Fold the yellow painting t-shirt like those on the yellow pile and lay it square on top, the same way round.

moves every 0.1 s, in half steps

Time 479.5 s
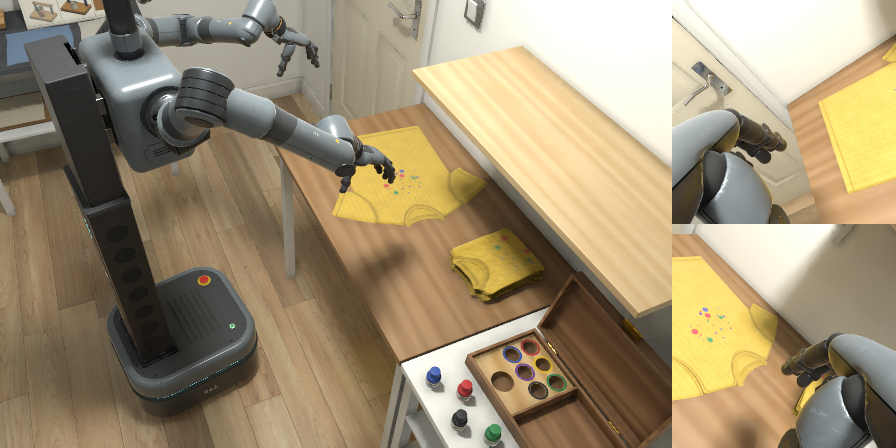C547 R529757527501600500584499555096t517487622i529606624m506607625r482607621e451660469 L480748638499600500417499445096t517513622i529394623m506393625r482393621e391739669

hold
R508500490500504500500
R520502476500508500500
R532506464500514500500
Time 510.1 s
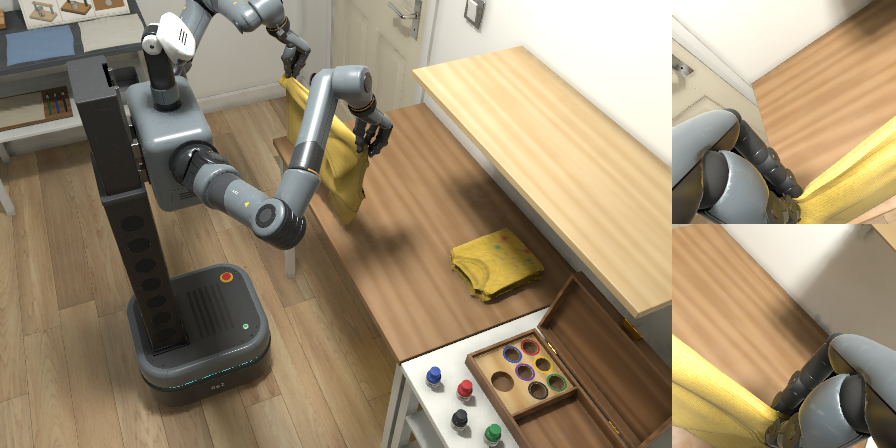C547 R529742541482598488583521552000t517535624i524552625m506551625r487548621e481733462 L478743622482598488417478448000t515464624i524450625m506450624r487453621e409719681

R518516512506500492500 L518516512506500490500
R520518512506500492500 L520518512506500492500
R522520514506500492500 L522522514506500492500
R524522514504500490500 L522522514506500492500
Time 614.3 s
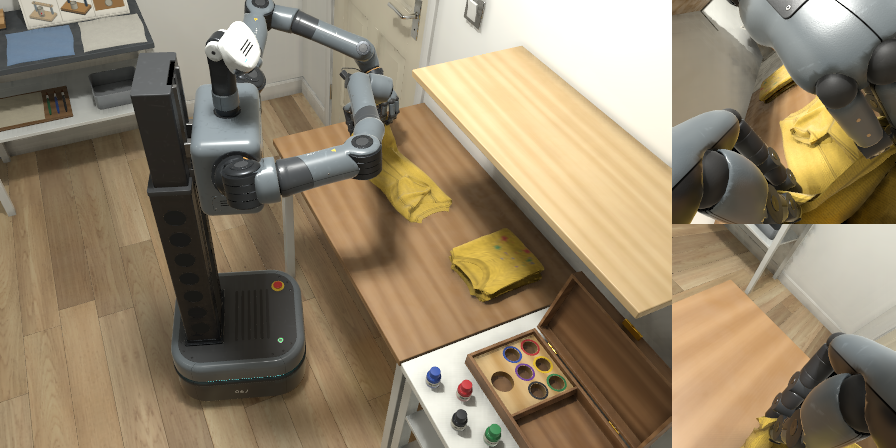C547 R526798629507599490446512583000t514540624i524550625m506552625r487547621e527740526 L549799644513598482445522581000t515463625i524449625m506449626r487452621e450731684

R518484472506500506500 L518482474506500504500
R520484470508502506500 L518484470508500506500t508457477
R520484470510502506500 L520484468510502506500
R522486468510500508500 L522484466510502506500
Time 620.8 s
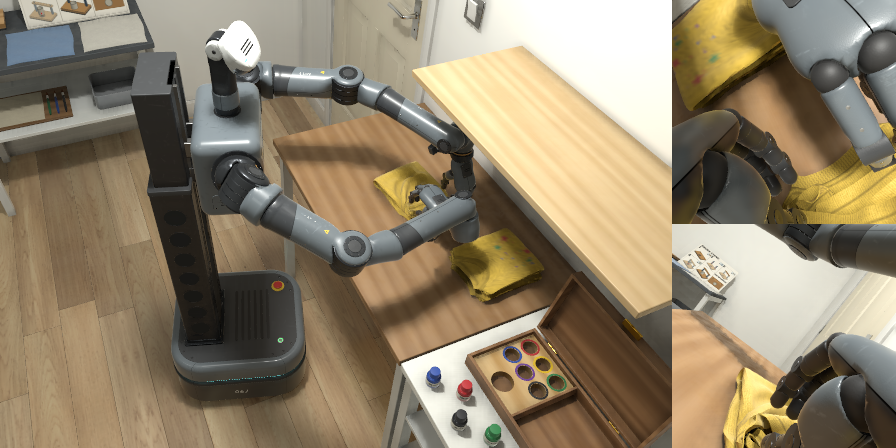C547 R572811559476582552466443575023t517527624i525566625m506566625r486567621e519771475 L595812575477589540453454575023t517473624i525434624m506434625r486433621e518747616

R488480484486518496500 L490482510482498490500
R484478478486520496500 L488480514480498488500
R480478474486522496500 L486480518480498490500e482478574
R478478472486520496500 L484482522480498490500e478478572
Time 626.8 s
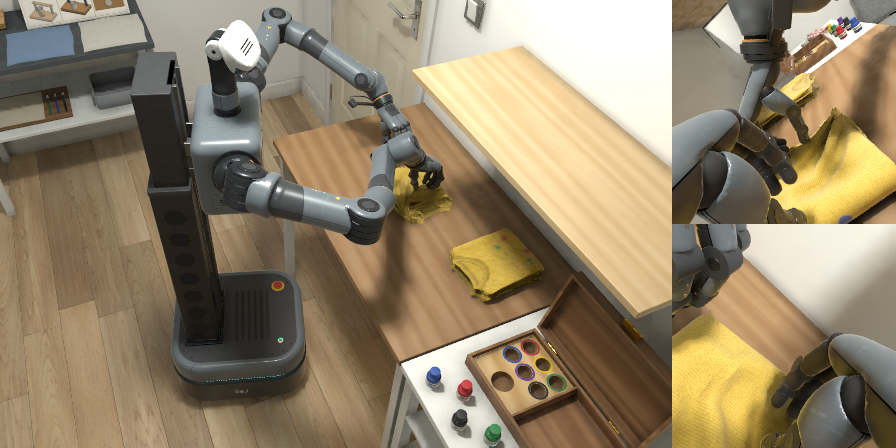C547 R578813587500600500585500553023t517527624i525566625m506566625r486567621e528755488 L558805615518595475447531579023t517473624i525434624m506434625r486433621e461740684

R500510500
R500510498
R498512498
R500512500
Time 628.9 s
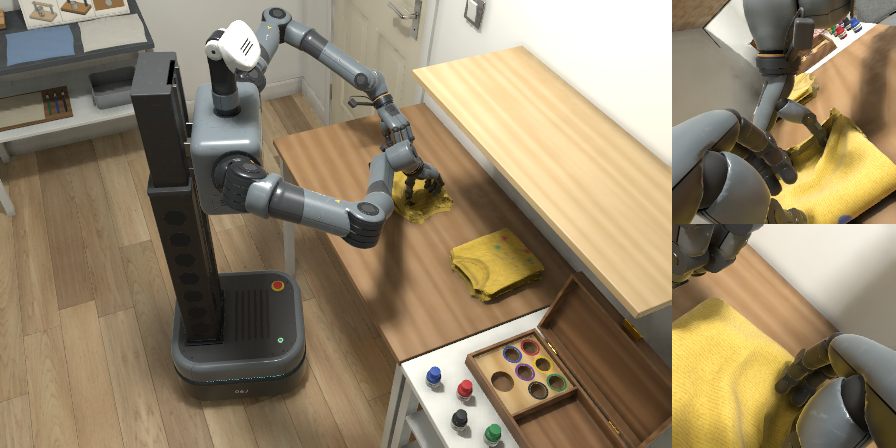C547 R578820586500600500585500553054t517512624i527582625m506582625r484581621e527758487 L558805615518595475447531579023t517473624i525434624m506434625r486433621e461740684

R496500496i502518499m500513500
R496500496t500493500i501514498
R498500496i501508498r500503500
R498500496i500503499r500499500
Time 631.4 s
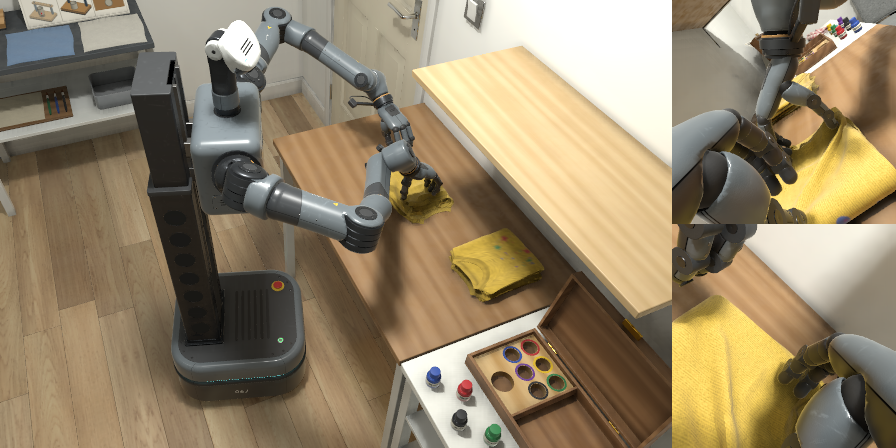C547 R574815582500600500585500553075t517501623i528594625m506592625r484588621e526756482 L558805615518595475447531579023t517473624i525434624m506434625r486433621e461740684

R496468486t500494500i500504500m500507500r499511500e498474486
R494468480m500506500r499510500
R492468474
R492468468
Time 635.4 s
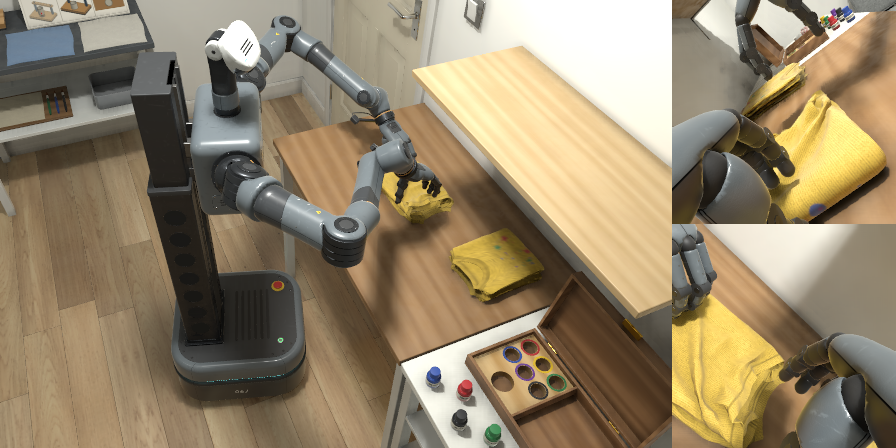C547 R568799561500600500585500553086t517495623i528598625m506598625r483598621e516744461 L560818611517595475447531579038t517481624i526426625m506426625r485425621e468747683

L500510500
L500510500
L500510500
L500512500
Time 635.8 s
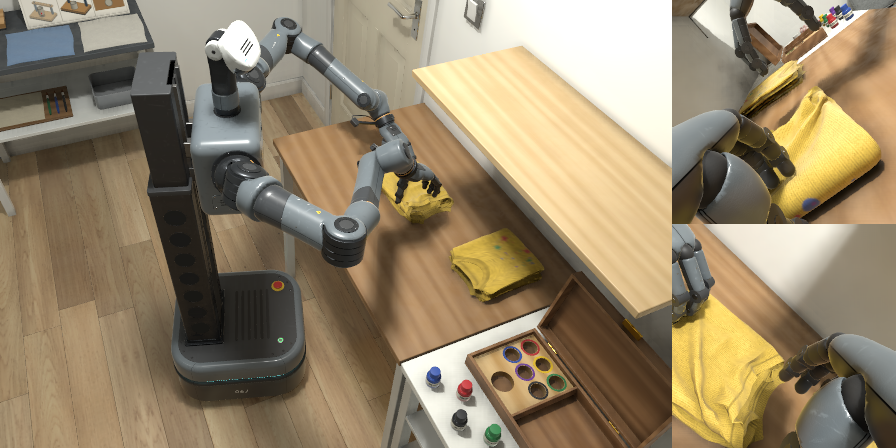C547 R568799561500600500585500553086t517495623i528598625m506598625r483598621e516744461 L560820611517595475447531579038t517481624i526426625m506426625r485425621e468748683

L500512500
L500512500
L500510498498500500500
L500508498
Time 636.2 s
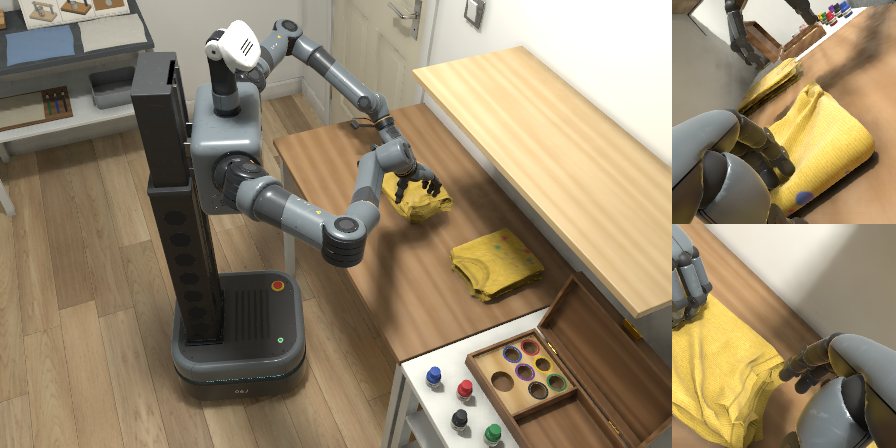C547 R568799561500600500585500553086t517495623i528598625m506598625r483598621e516744461 L560823611517595474447531579038t517481624i526426625m506426625r485425621e469750682

L500500500500500500500
hold
hold
hold
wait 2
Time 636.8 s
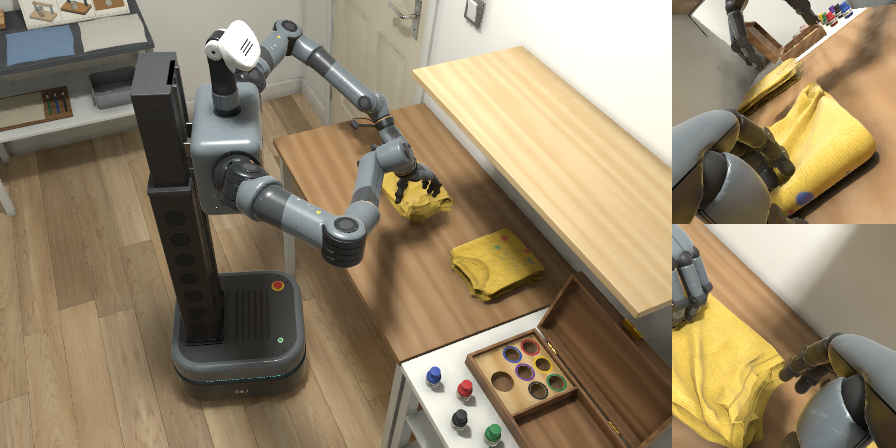C547 R568799561500600500585500553086t517495623i528598625m506598625r483598621e516744461 L560823611517595474447531579038t517481624i526426625m506426625r485425621e469750682

L500500496496500498500t500495500i500503500m500503500r500504499
L502500496492500496500t500494500i500504500m500505500r501506499
L504502496492500494500t500494500i500504500m500505500
L504502496492500494500t500495500i500504500m500505500r500505500
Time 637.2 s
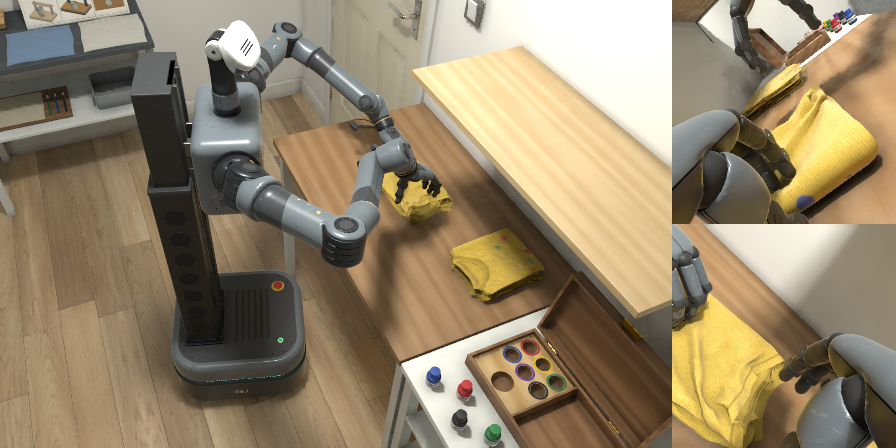C547 R568799561500600500585500553086t517495623i528598625m506598625r483598621e516744461 L560823610519594471448535578031t517476624i526429625m506429625r485430621e468752683

L502502496490500494500t500495500i500504500m500505500r500504500
L500502496490500494500i500504500m500505500r500504500
L502502496490500494500t500495500i500504500m500505500r500504500
L502502496490500494500t500495500i500504500m500505500r500504500
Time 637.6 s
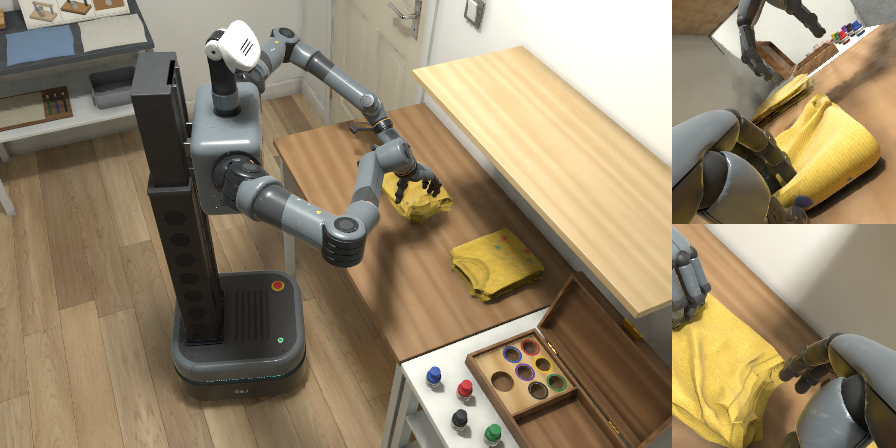C547 R568799561500600500585500553086t517495623i528598625m506598625r483598621e516744461 L561823609524590463450544574019t517470624i525434625m506436625r486435621e466757683

L502502498490500492500t500495500i500504500m500505500r500504500
L500502498490500494500t500495500i500505500m500505500r500504500
L500502498492500496500t500495500i500505500m500505500r500504500
L500502500494500496500t500495500i500505500m500505500r500504500
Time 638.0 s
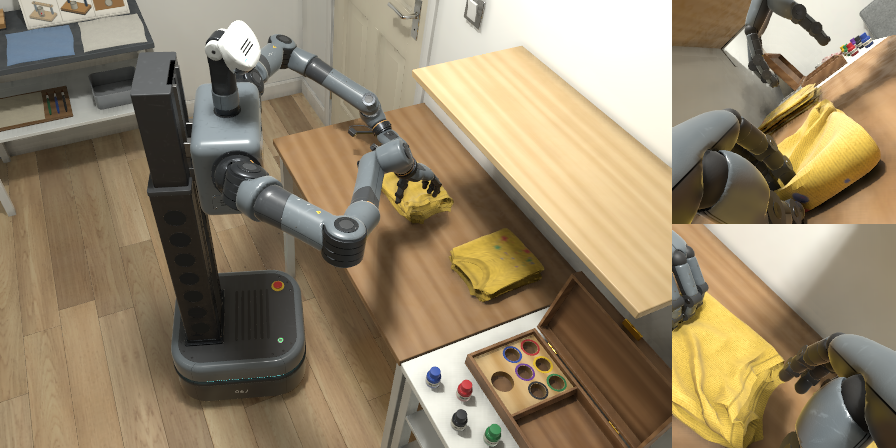C547 R568799561500600500585500553086t517495623i528598625m506598625r483598621e516744461 L561823609528586457452551571008t517465624i525439625m506442625r486440621e464763683

Lt500494500i500505500m500506500r500504500
Lt500494500i500505500m500506500r500504500
Lt500493499i499506500m500506499r500505500
Lt500492499i499507500m500508499r500505500
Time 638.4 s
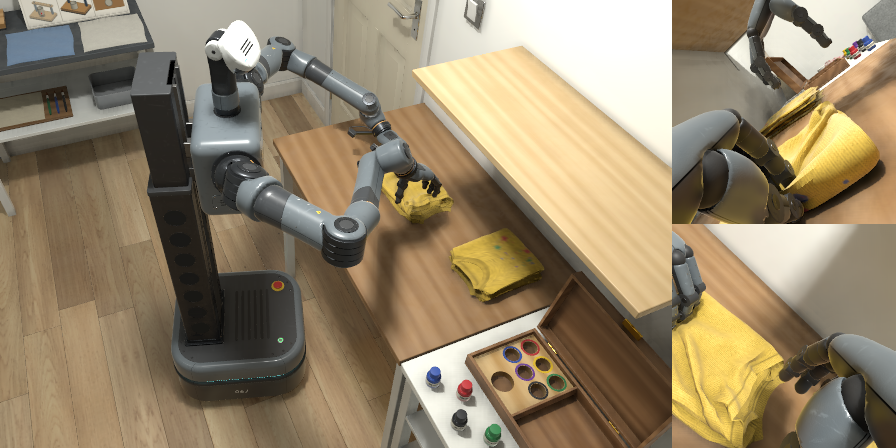C547 R568799561500600500585500553086t517495623i528598625m506598625r483598621e516744461 L561823609529585456453553570002t517463625i524443625m506445626r487444621e463764683

Lt500496499i499508499m500503499r500505500
Lt500493498m500504498r501506500
Lt502477492i499513495m500508495
Lt505463484i498520491m500513493
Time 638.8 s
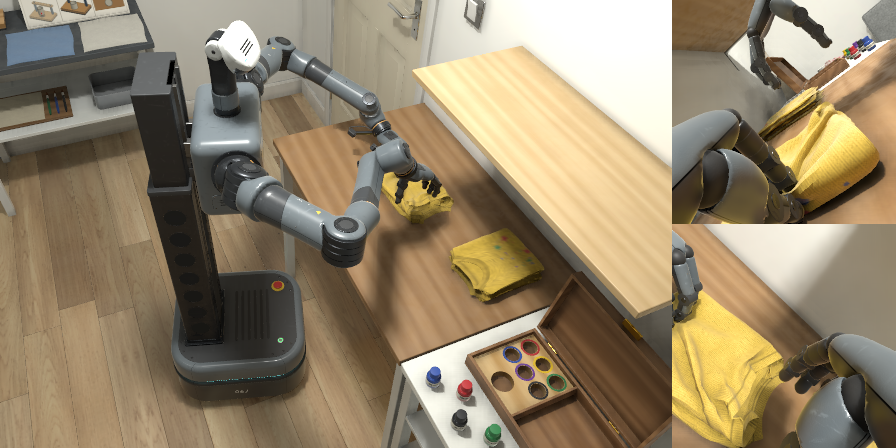C547 R568799561500600500585500553086t517495623i528598625m506598625r483598621e516744461 L561823609529585456453553570000t516463625i524447626m506447626r487450622e463764683

Lt507454476i498525487m500515492
hold
hold
Lr500502499
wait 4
L500492500
L500484500502500500500
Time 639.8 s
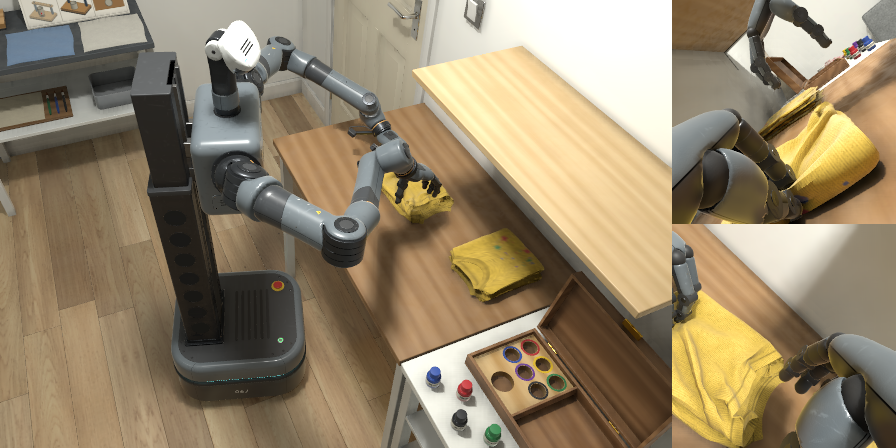C547 R568799561500600500585500553086t517495623i528598625m506598625r483598621e516744461 L561823609529585456452553570000t516461625i524446626m506446626r487451621e463764683

L500478498504500502500
L500474498504500502500
L502468500504500502500e504464504
L500464498504500502500
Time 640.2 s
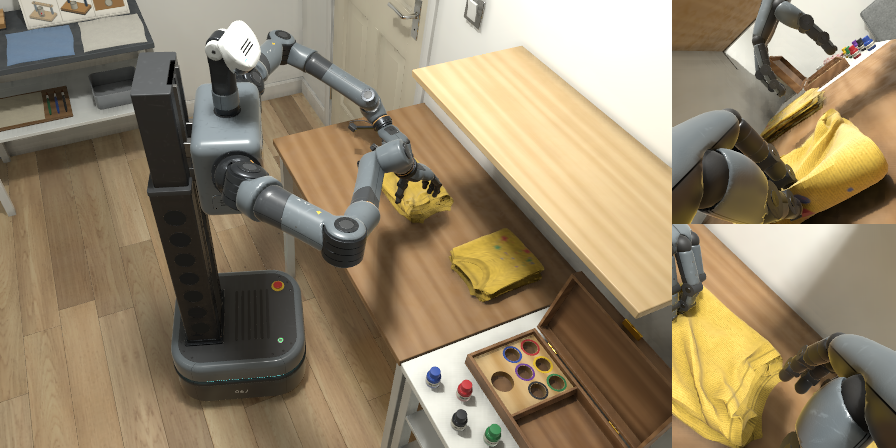C547 R568799561500600500585500553086t517495623i528598625m506598625r483598621e516744461 L561818609528586458452550572000t516461625i524446626m506446626r487452621e464758683

L500460498504500502500
L500460498504500504500
L502458498504500504500
L502458498504500502500
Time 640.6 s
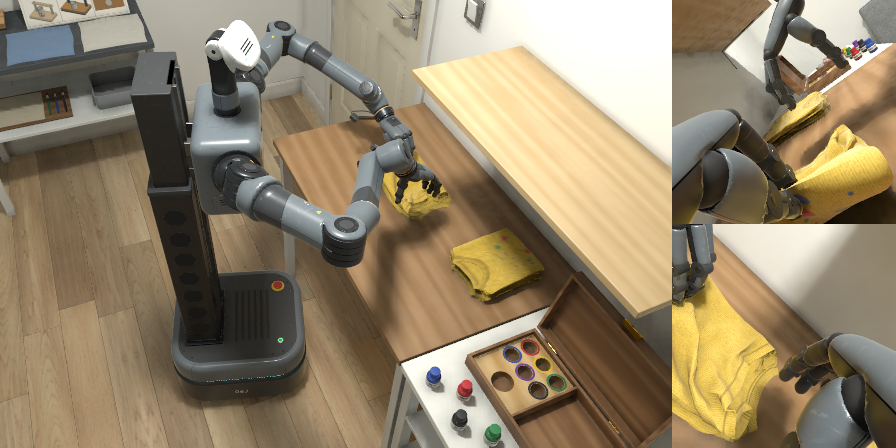C547 R568799561500600500585500553086t517495623i528598625m506598625r483598621e516744461 L561810608526588461451547573000t516461625i524446626m506446626r487452621e464750684

L500460498504500502500
L500460498506500502500
L500464496504500502500
L500468498504500502500
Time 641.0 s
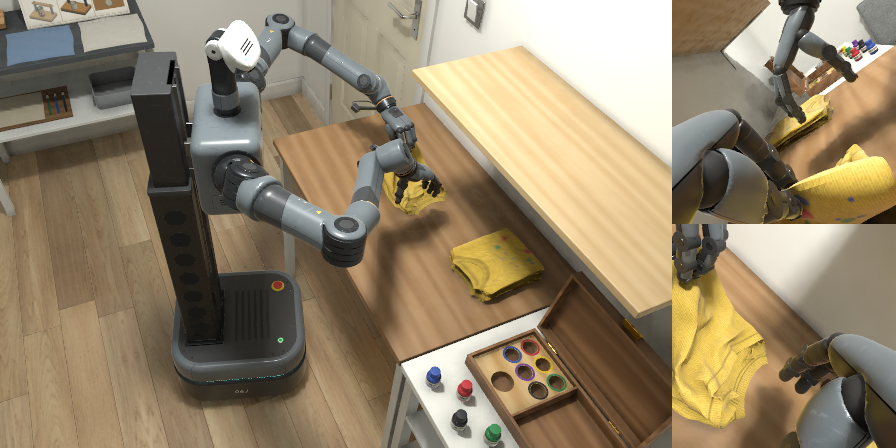C547 R568799561500600500585500553086t517495623i528598625m506598625r483598621e516744461 L562800608524590465450543575000t516461625i524446626m506446626r487452621e464745684

L500472498502500502500
L500478498502500502500
L500488498
L500496500
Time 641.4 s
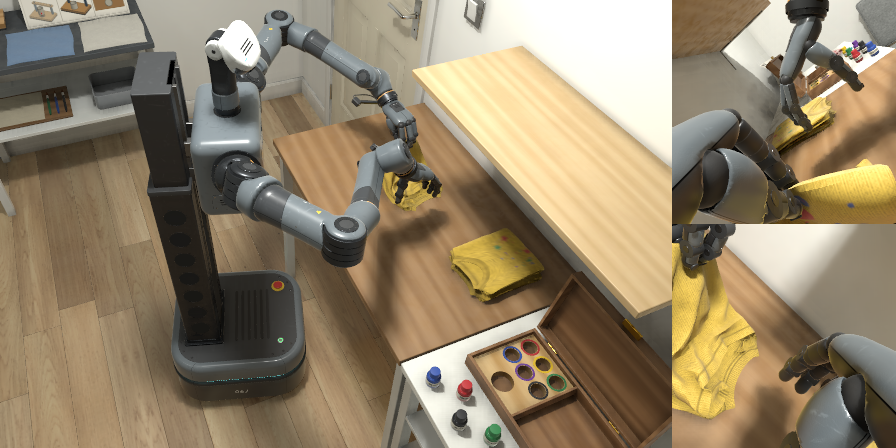C547 R568799561500600500585500553086t517495623i528598625m506598625r483598621e516744461 L562796607523591466449541576000t516461625i524446626m506446626r487452621e464742684

Le504494498
hold
hold
hold
hold
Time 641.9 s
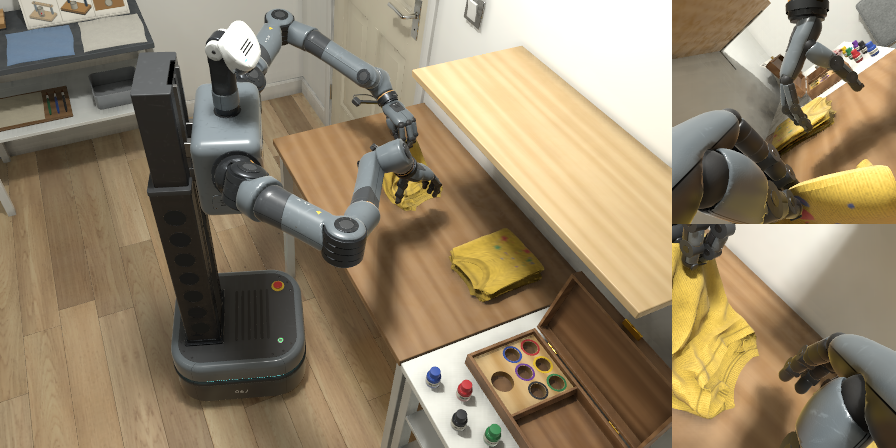C547 R568799561500600500585500553086t517495623i528598625m506598625r483598621e516745461 L562796608523591466449541576000t516461625i524446626m506446626r487452621e464741684

hold
R496492494 L500480500504498502500
R492482486500498500500 L498460500506498506500
R490474480502496498500 L496452500508500506500
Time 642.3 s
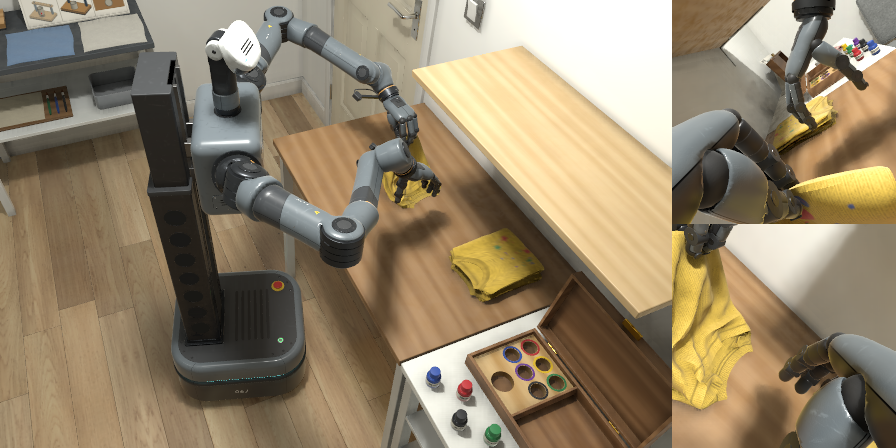C547 R567796559500600500584500554086t517495623i528598625m506598625r483598621e514743460 L561790608521593469447537577000t516461625i524446626m506446626r487452621e464739683

R490472476502496498500 L496454500508500506500
R490472472500494498500 L498454502508500506500
R488470468502494498500 L498456502508500506500
R486468462502494500500 L498456502508498506500
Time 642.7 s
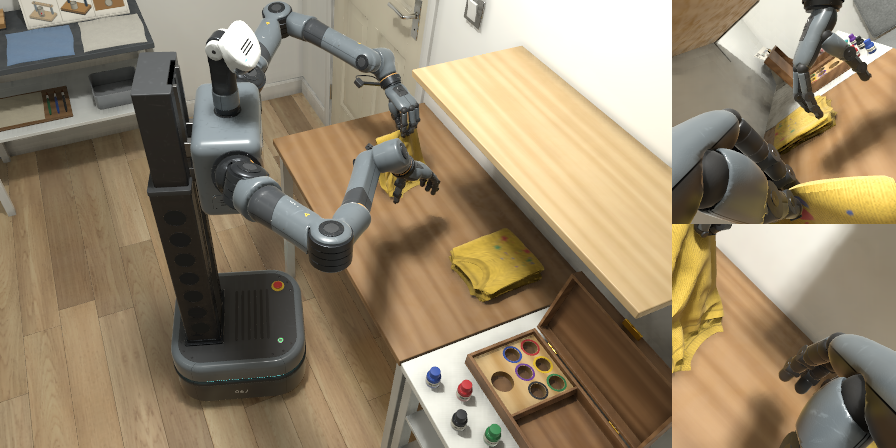C547 R565790552502600502582497558086t517495623i528598625m506598625r483598621e508740454 L561781609517595475446530579000t516461625i524446626m506446626r487452621e464735683

R486470456502494500500 L498454500508498506500
R486470452502494498500 L498454500510500506500
R486474446500494498500 L498456500508498506500
R486476444500494498500 L496460500504490504500
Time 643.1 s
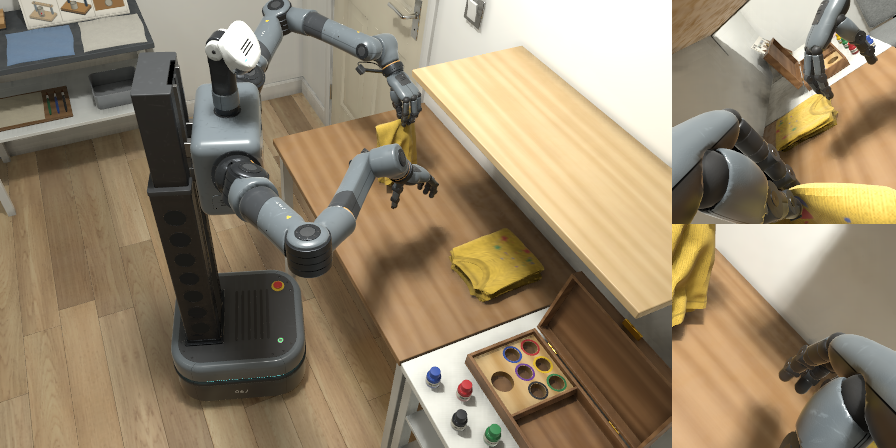C547 R562784542504600503579495561086t517495623i528598625m506598625r483598621e498734446 L560772609513597481444523579000t516461625i524446626m506446626r487452621e465732682

R486478444502492500500 L492464500502482502500
R484480444502492500500 L488468498500478502500
R484484444502494498500 L488470498500478502500
R486486446502494498500 L486474496500478502500
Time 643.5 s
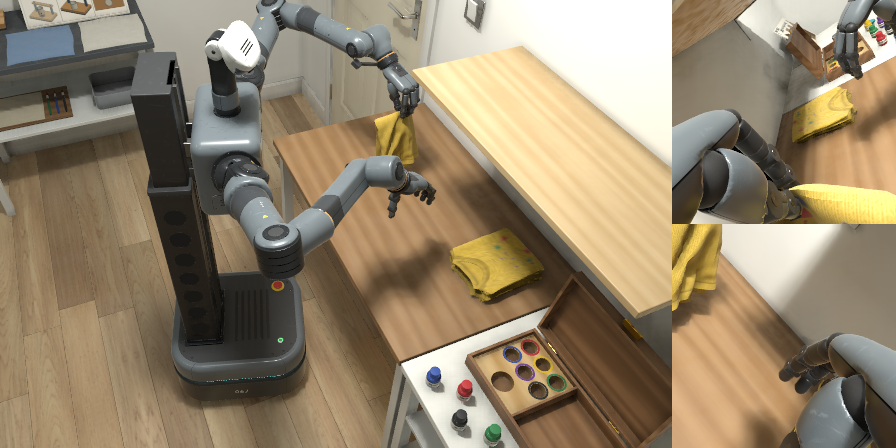C547 R558780529505600505575493566086t517495623i528598625m506598625r483598621e483729440 L558764609514598484430521568000t516461625i524446626m506446626r487452621e461729682

R486488446502494500500 L484480494500478502500
R486490450502494500500 L484482490502478502500
R486492456500494498500 L482482488502478502500
R488494460500494498500 L482486486500478502500
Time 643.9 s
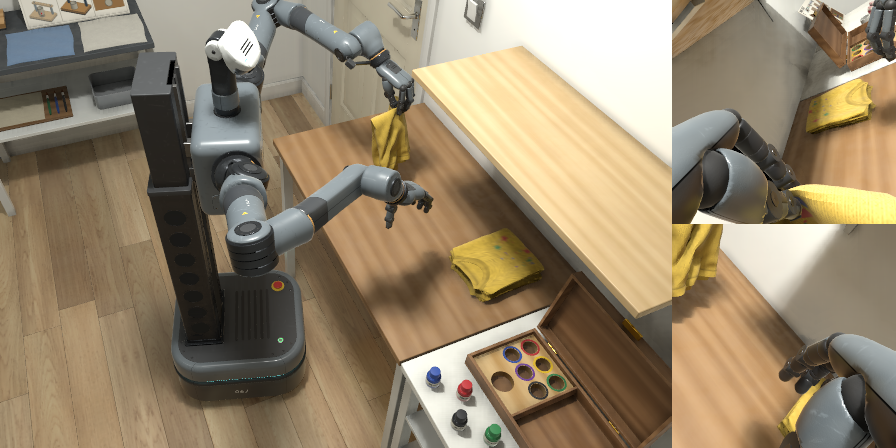C547 R555778518507600506572491569086t517495623i528598625m506598625r483598621e471725437 L554760607515598488419519555000t516461625i524446626m506446627r487452621e457727682

R488496464502494500500 L482488486500478502500
R488498470502494500500 L480490484500478502500e494488498
R490498474 L480492480500478502500
R490498480500498500500 L482492478500478502500
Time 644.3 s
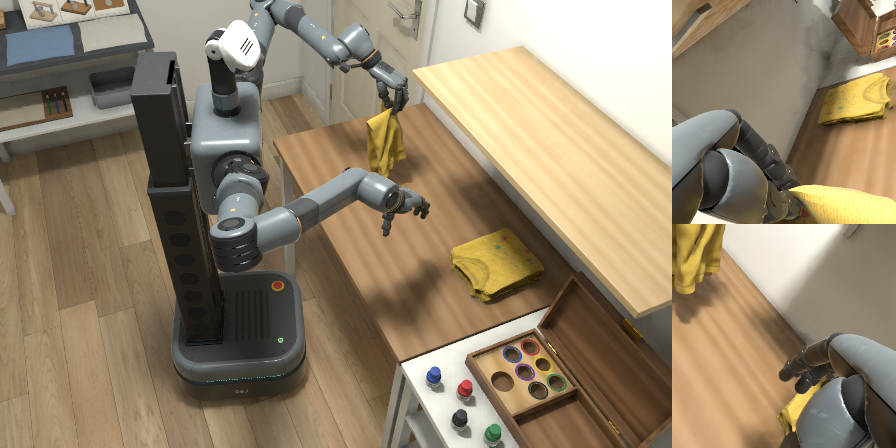C547 R553777512507599507569490571086t517495623i528598625m506598625r483598621e463722437 L551759604516598490411519542000t515461625i524446626m506446627r487452621e456725682

R492500486500496498500 L482494476500478502500
R496500492 L484496474502478502500
L484498470504480504500e548530498
L486500466502480504500e578576496
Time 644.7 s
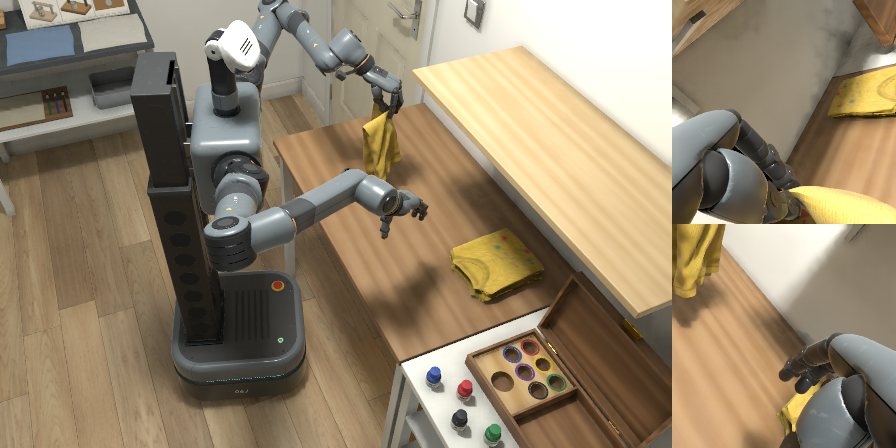C547 R552777510508599507568489573086t517495623i528598625m506598625r483598621e460722437 L547757598516599494405517527000t515461625i524446626m506446627r487452621e463727681

R502500500 L488500470500478502500e596610486
L490498472500476502500e594594472
L490498470500476502500e578552464
L492498464502478502500e568514458
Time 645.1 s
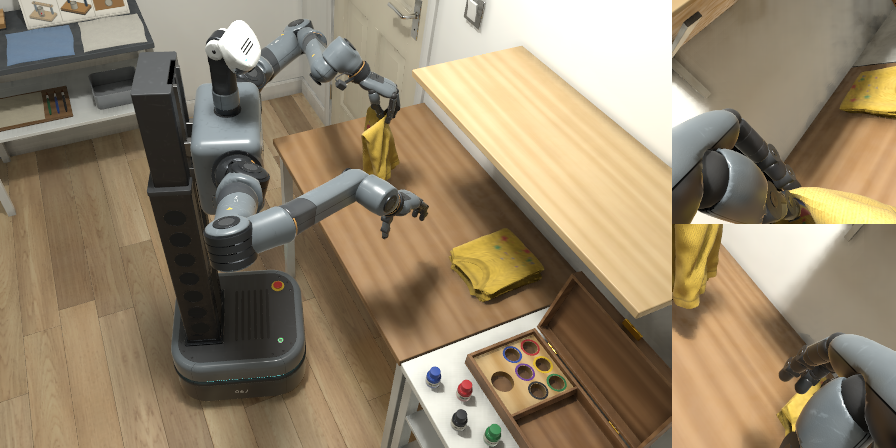C547 R552777510508599507568489572086t517495623i528598625m506598625r483598621e460722437 L544757592515599496402516510000t515461625i524446626m506445627r487452621e481745676

L494498462504478502500m500517491e562494460
L496500464502478502500e556490458
L498500464502478502500
L500500462502478502500
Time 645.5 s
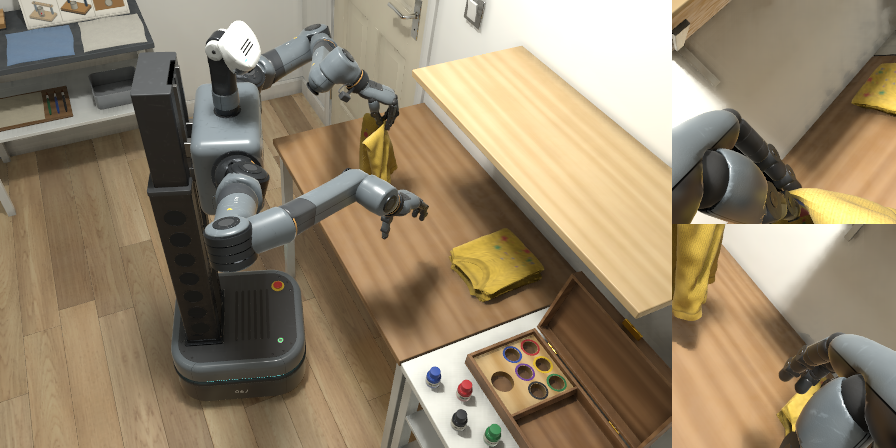C547 R552777510508599507568489572086t517495623i528598625m506598625r483598621e460722437 L544757583514599500401514491000t514461625i524446626m506445627r487452621e494744667

L502500462502478502500e544470452
L504500462500478502500e534456454
L506500464500478502500e530454452
L508500470500478502500t509457477e524456456
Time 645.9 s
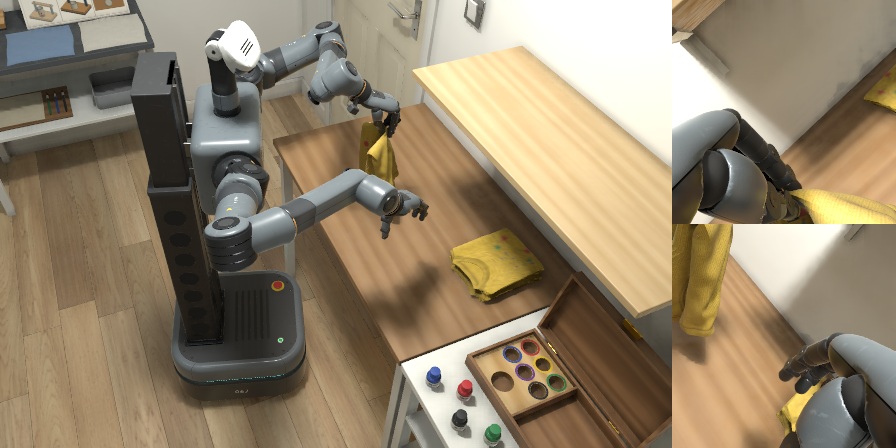C547 R552777510508599507568489572086t517495623i528598625m506598625r483598621e460722437 L545757575512599503404512474000t514461625i524447626m506445627r487452621e503736656

L508500474500480502500e516456464
L506498480500488500500e508464474
L504498488500496500500e502478486
L502500494e500488494
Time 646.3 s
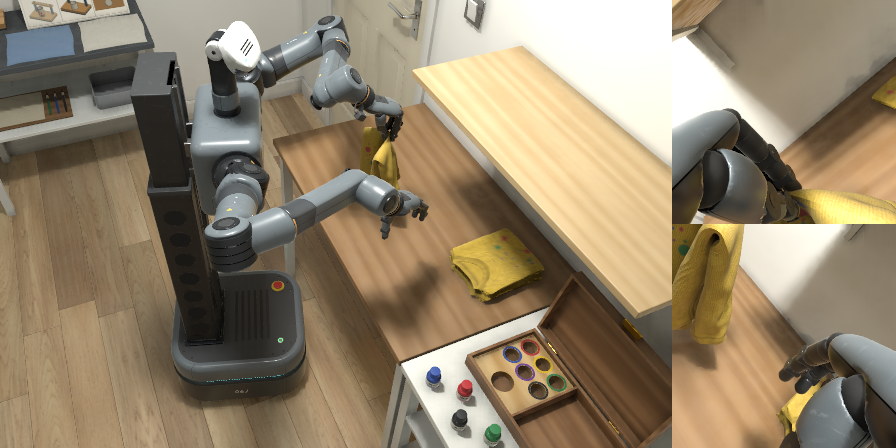C547 R552777510508599507568489572086t517495623i528598625m506598625r483598621e460722437 L546757571511599504407512467000t514461625i524447626m506445627r487452621e505728650

Le500496498
L500498500
hold
hold
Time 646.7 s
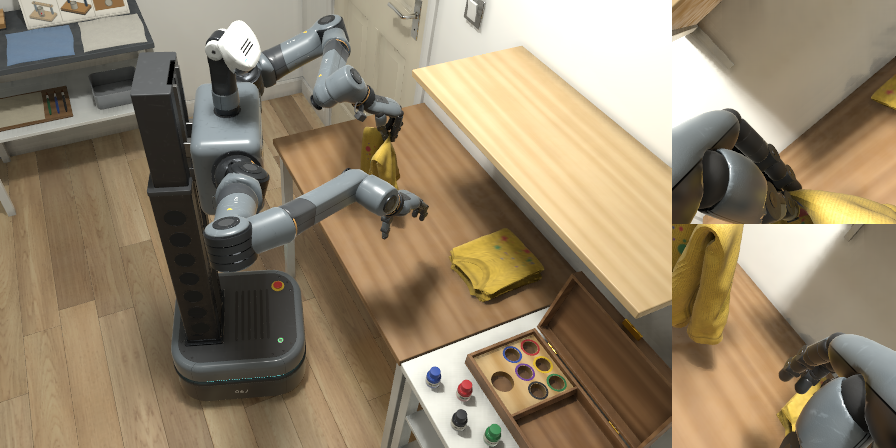C547 R552777510508599507568489572086t517495623i528598625m506598625r483598621e460722437 L546757571511599504406512467000t514461625i524447626m506445627r487452621e505727650

hold
hold
hold
hold
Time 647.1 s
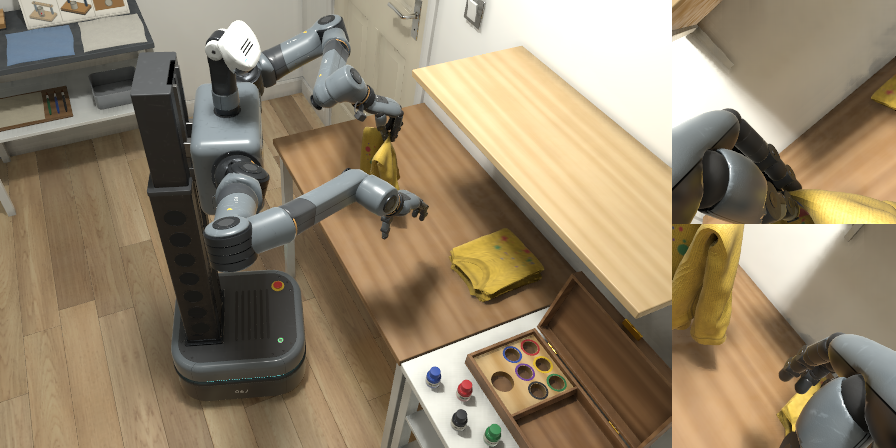C547 R552777510508599507568489572086t517495623i528598625m506598625r483598621e460722437 L546757571511599504406512467000t514461625i524447626m506445627r487452621e505727650

hold
hold
hold
hold
hold
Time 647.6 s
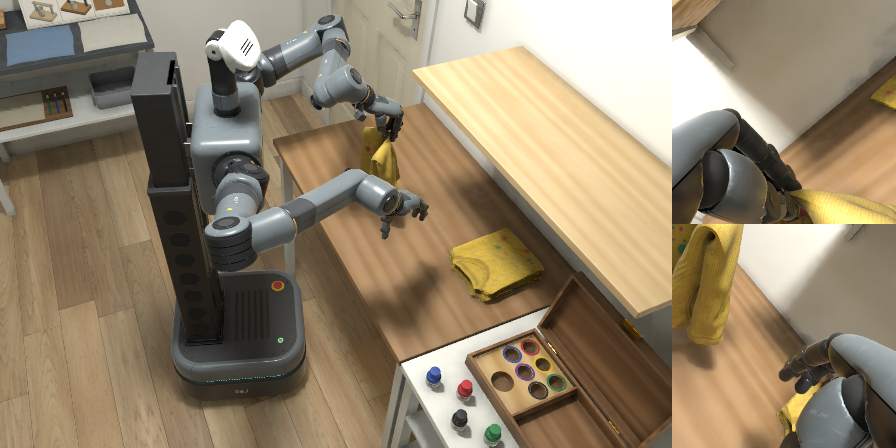C547 R552777510508599507568489572086t517495623i528598625m506598625r483598621e460722437 L546757571511599504406512467000t514461625i524447626m506445627r487452621e505727650

hold
hold
hold
hold
hold
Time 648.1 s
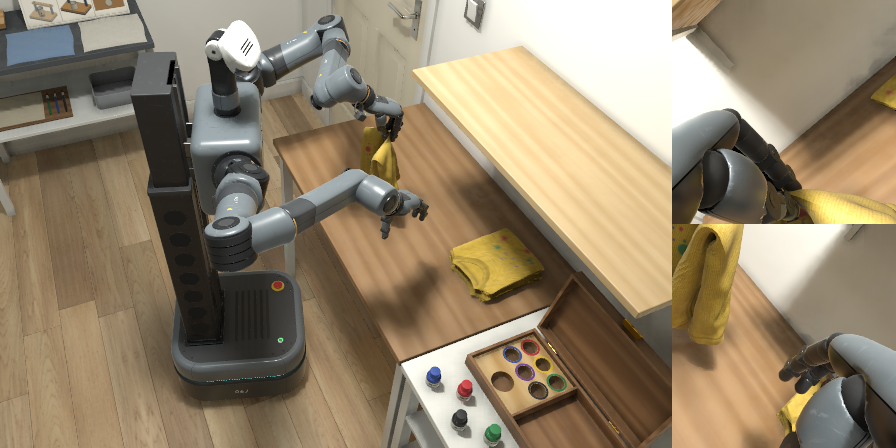C547 R552777510508599507568489572086t517495623i528598625m506598625r483598621e460722437 L546757571511599504406512467000t514461625i524447626m506445627r487452621e505727650

hold
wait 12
B499500497
B498500491
B497500483
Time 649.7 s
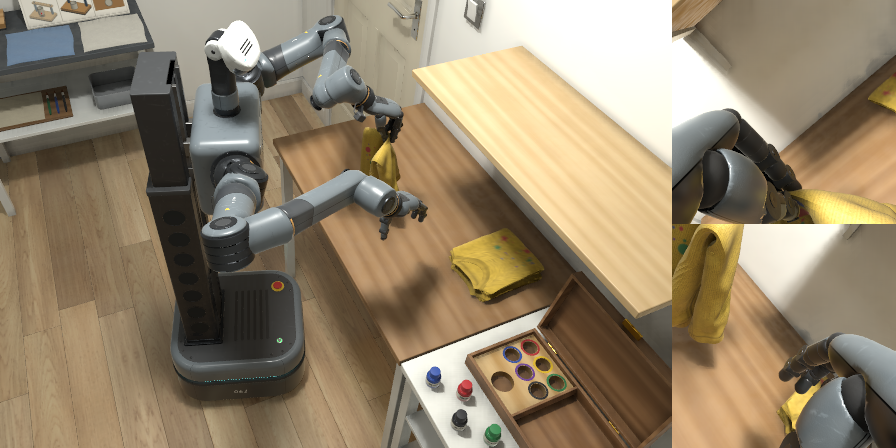C547 R551777508508599507569489571086t517495623i528598625m506598625r483598621e459722437 L546757569511599504406512468000t514461625i524447626m506445627r487452621e505727649

B496500476
B494500470
R498500498 B493500464
L498498498 B492500458
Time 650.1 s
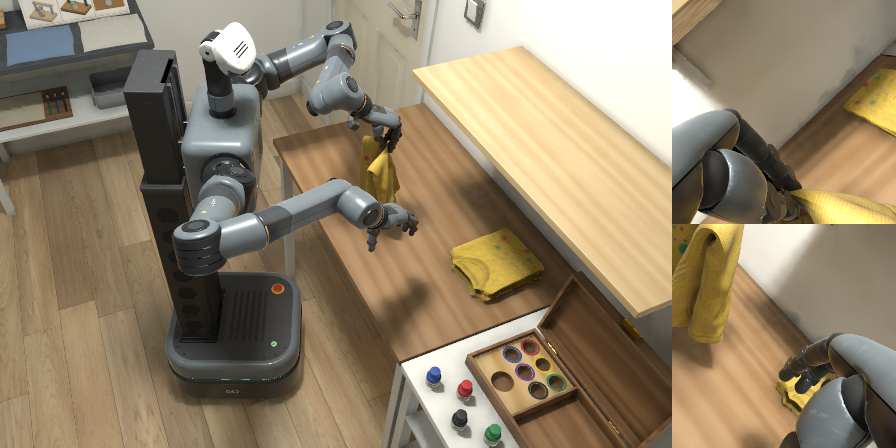C547 R543777496508599506576489564086t517495623i528598625m506598625r483598621e446722435 L544757557511599503403512477000t514461625i524447626m506445627r487452621e511728642

B491500452
R500500498 B490501446
B488501441
B487501437
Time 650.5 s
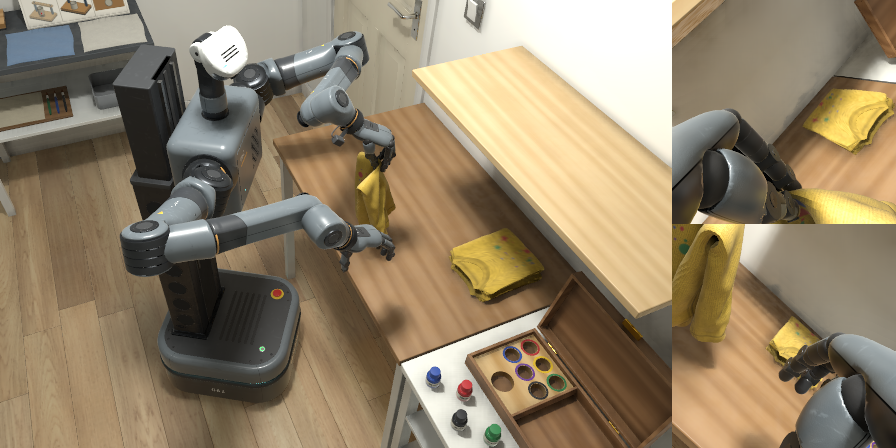C547 R527777478509599505586489551086t517495623i528598625m506598625r483598621e421722433 L537757538512599501401512494000t514461625i524447626m506445627r487452621e519727627

R496498500 B487501433
L498500500 B486501428
B485501425
B485501422
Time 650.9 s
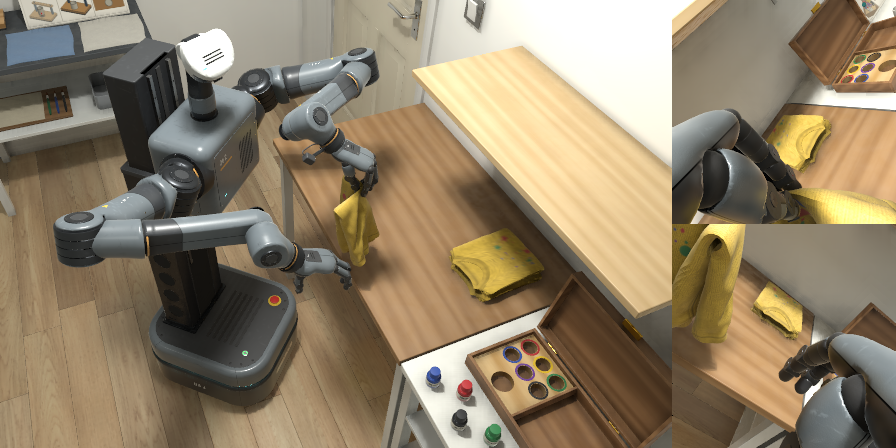C547 R504777460510599503594489534086t517495623i528598625m506598625r483598621e389721438 L526757517512599499402512513000t514461625i524447626m506445627r487452621e526727606

R498498500500502500500 B485501419
B484501417
B483502416
B483502416
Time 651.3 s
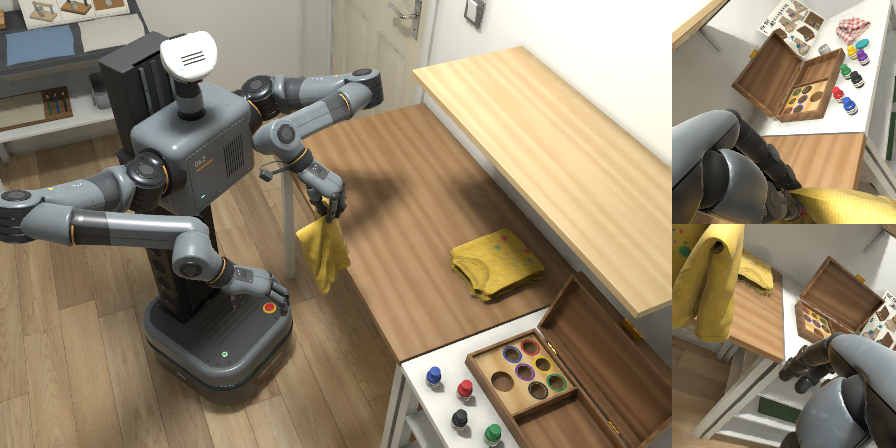C547 R471777445510599501599489508086t517495623i528598625m506598625r483598621e353721452 L506757494511599496408512537000t514461625i524447626m506445627r487452621e528727581

B484502416
B484502417
B484502418
B484502420
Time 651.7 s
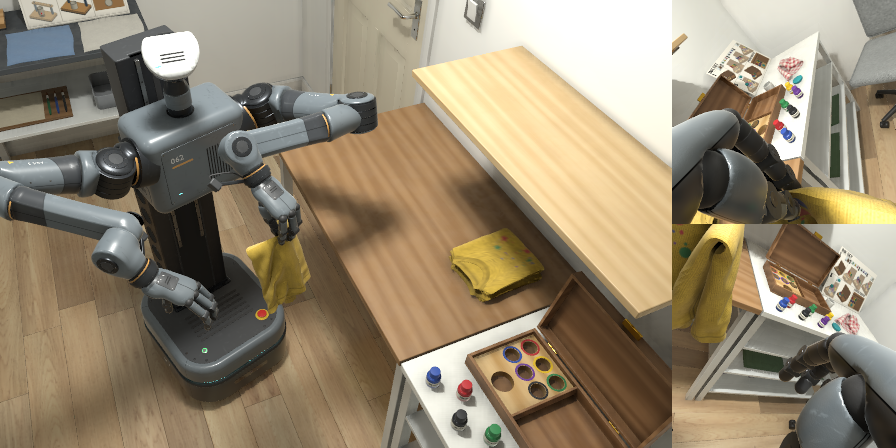C547 R429777438510599498597489480086t517495623i528598625m506598625r483598621e322721474 L477757475509599493422512562000t514461625i524447626m506446627r487452621e524727555

B485502423
B485502425
R502500500 B486501429
B486501432
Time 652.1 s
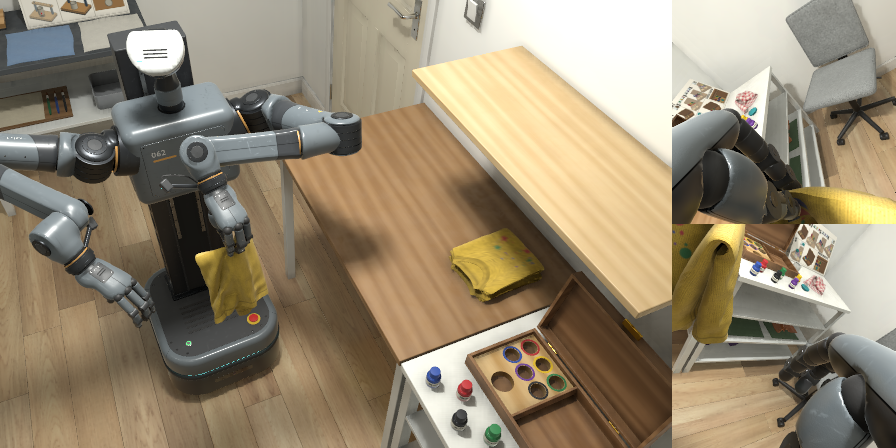C547 R395777441510599495590489458086t517495623i528598625m506598625r483598621e299721502 L451757466508599491438512578000t514461625i524447626m506446627r487452621e514727533

B487501436
B488501439
B490501445
R502500500 B491501450
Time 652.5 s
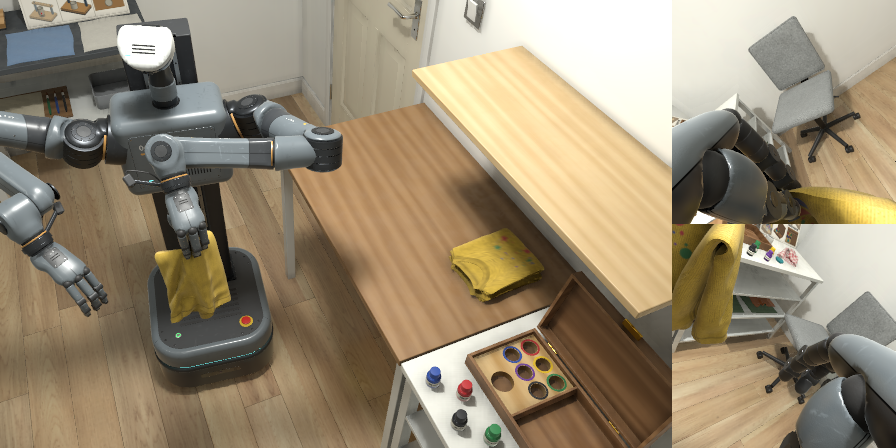C547 R372777448509599494582489444086t517495623i528598625m506598625r483598621e285721527 L431757464506599490452512587000t515461625i524447626m506446627r487452621e502727517

B491501455
B492501461
R502500502500498500500 L502498502 B494501468
R502500500 B495501474
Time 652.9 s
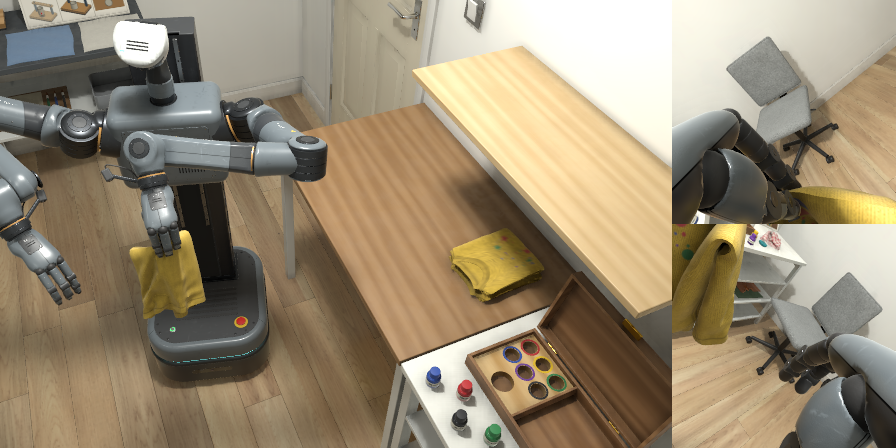C547 R355777456508599493575489434086t517495623i528598625m506598625r483598621e279722544 L415757464505599489464512592000t515461625i524447626m506446627r487452621e494727508

B496501480
B498501487
R502500500 L502500500 B499501494
hold
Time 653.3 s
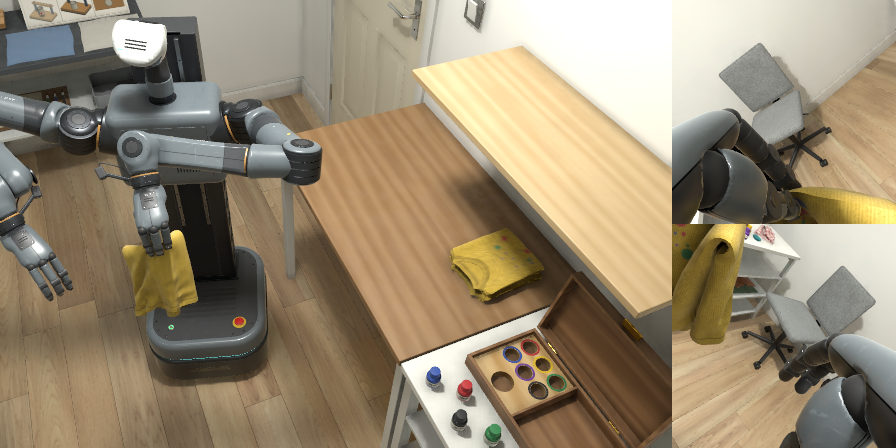C547 R351777458508599493572489432086t517495623i528598625m506598625r483598621e278722550 L411757465504599489467512593000t515461625i524447626m506446627r487452621e491727506

L502500500
hold
hold
B500500500
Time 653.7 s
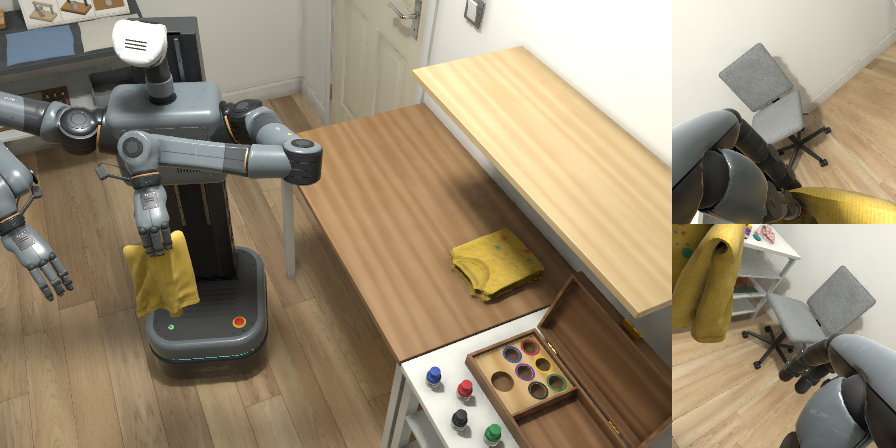C547 R351777458508599493572489432086t517495623i528598625m506598625r483598621e278722550 L411757465504599489467512594000t515461625i524447626m506446627r487452621e491728506

hold
hold
hold
hold
